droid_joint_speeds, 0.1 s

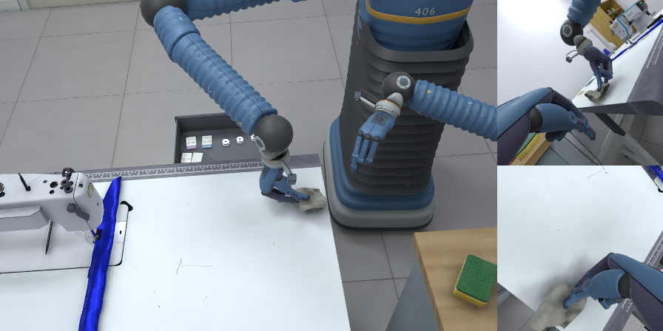R joints 112 69 -112 112 92 -77 128, 651 -380 128, -2 64 -77, 6 -77 -64, 1, tips 16 23 145, 16 41 142, 6 38 68, -9 35 58. L joints 69 15 -84 126 -3 -83 72, 554 -225 138, 47 -27 -84, -73 42 -55, 2, tips 17 -29 144, 15 -58 143, 6 -34 82, -9 -31 70. Torso joints 231. Camera 1383 -429 1148, -64 -6 -77, -3 100 -5

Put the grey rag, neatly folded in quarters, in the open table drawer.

[-0.04, 0.02, 0.06, -0.03, 0.02, -0.01, -0.05, 1.00, 0.000, 0.000, 0.000, 0.000, 0.000, 0.000, 0.000, 0.000, 0.000, 0.000, 0.000, 0.000, 0.01, 0.00, 0.01, 0.01, 0.01, -0.01, 0.00, 0.99, 0.000, 0.000, 0.000, 0.000, 0.000, 0.000, 0.000, 0.000, 0.000, 0.000, 0.000, 0.000, -0.007]
